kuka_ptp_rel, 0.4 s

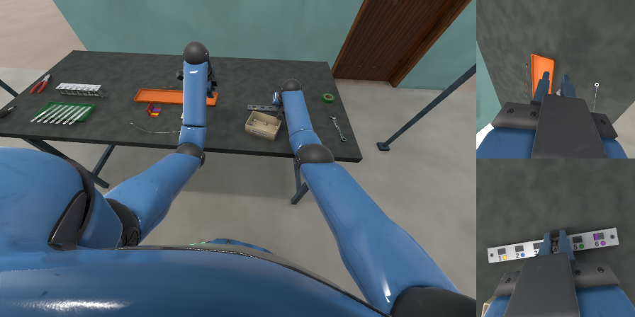R joints -16 59 38 -5 -61 8, 833 -15 30, 58 10 -81, 16 -99 0, 17. L joints 7 45 91 0 -110 -92, 704 291 141, 43 6 -90, -90 -8 -44, 26. Torso joints 523. Camera 98 17 616, 53 13 -84, 24 -97 0

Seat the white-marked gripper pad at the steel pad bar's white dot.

R: PTP_REL {A1 -0.01, A2 0.00, A3 -0.16, A4 -0.01, A5 0.24, A6 0.02}
R: GRIP(31.8)
